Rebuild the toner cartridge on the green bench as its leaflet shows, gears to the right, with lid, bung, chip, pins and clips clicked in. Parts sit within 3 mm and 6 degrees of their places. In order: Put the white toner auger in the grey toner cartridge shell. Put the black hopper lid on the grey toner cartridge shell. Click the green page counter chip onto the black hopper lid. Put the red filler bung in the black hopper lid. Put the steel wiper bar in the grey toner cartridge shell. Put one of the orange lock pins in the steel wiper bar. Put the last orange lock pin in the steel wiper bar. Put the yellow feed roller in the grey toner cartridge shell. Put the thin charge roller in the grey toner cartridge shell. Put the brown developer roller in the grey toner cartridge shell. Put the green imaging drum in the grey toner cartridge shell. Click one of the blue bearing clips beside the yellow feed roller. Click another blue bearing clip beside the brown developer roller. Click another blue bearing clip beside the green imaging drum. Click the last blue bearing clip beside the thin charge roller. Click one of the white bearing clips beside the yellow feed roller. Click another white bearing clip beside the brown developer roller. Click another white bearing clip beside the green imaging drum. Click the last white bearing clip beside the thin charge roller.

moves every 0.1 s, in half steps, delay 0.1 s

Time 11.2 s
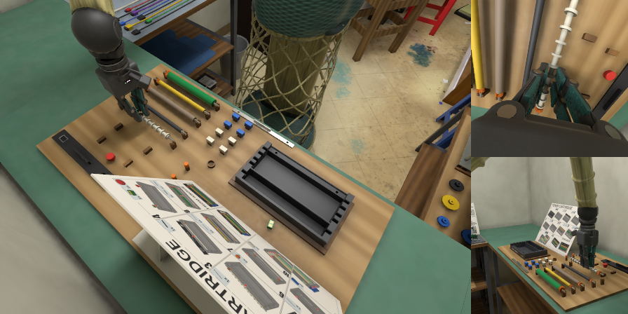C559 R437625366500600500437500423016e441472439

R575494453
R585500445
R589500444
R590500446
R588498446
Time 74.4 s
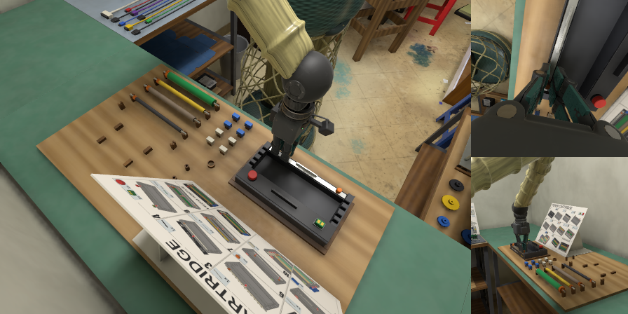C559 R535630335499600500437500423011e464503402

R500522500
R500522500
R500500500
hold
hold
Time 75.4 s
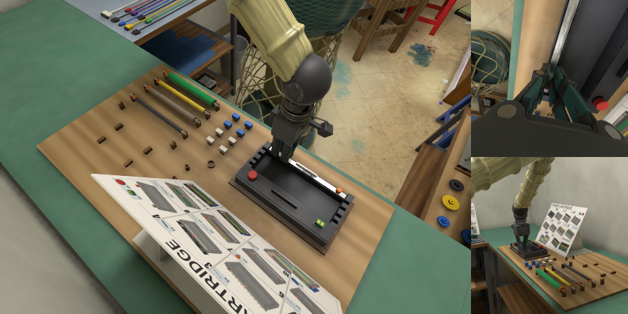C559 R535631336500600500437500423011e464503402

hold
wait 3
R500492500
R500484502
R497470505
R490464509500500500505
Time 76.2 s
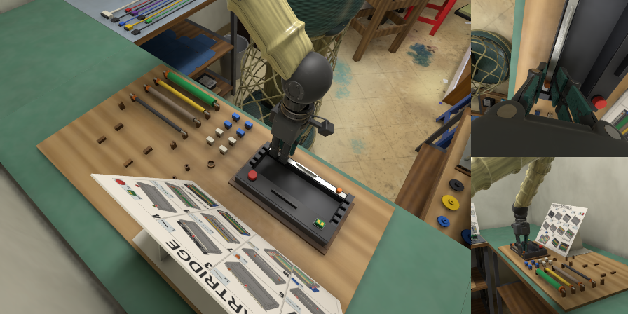C559 R535630336500600500437500423021e464502403

R470474522e467480524
R450490539e450484533
R430496550e440478543
R419498558e436476548
R418500563e433476553
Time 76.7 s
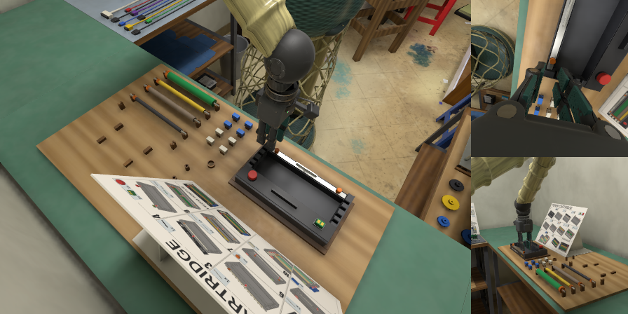C559 R524625343500600500437500423026e454496411

R416500563e435480557
R416500563e436482559
R416500563e436484561
R418500561e439484564
R418500561e438486568
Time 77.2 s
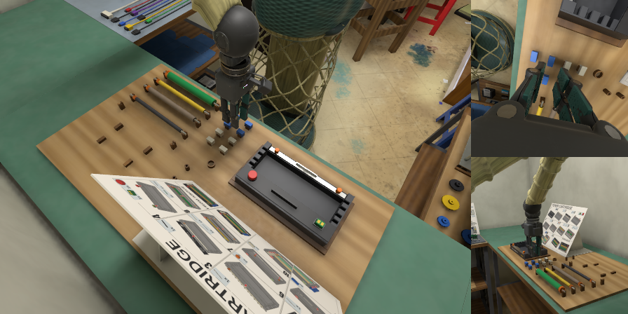C559 R502624361500600500437500423026e436490427

R416498561e439490570
R416500561e440490574
R416502563e444494575
R418500561e445496579
R418500561500500500500e448498582
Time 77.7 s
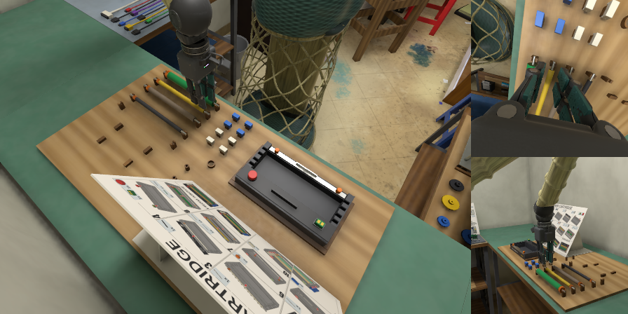C559 R479625378500600500437500423026e419487447

R418502561e450500584
R427506557e457506576
R439510547e465508562
R459508528e480506538
R479504513e492502516
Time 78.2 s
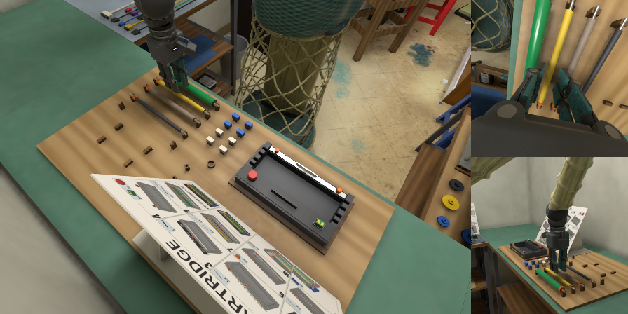C559 R458626394501600499437500423026e406489469

R493502506e499500504
Re502500500
hold
hold
hold
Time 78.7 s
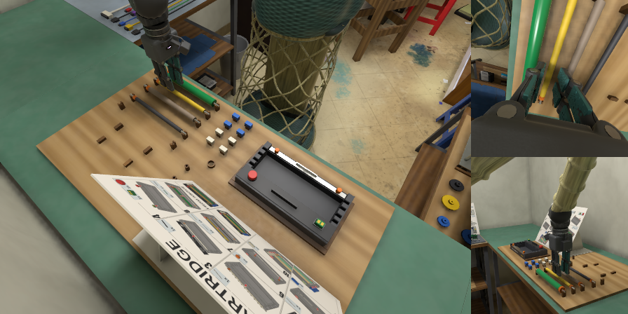C559 R456627396500600500437500423026e405489472

hold
R503506497
R507514494
R508522492
R510526491
R507524494
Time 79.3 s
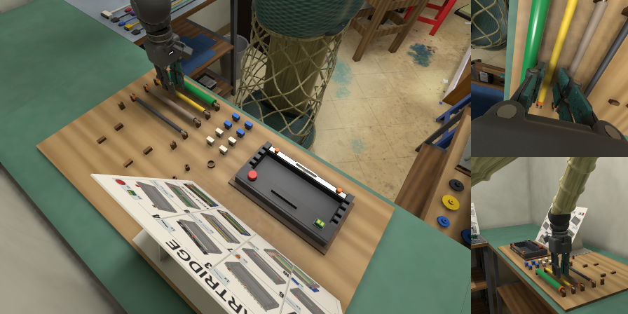C559 R457630395500600500437500423026e406490468

R501520498
R500516500e498510490
R500510500e497508495
Re500502498
R502500500
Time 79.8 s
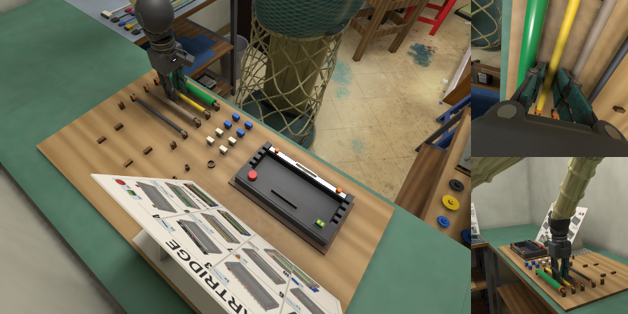C559 R457635394501600500437500423026e406492464

hold
R500500500
R500500500500500502482
hold
hold
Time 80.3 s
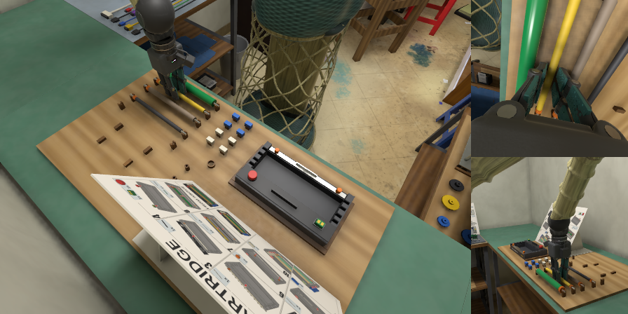C559 R458635394500600500437500422014e407492463

hold
hold
hold
R500490500
R500476500e494494520
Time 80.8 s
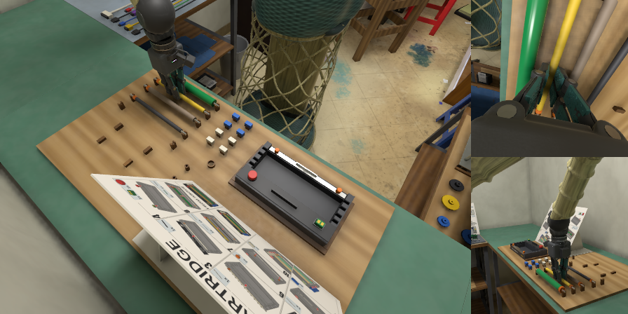C559 R458635394500600500437500422013e407492463

R503456497
R512442491498500500500
R530442472493498504500
R548454453490500509500e543462465
R563474438488500511500e560466432
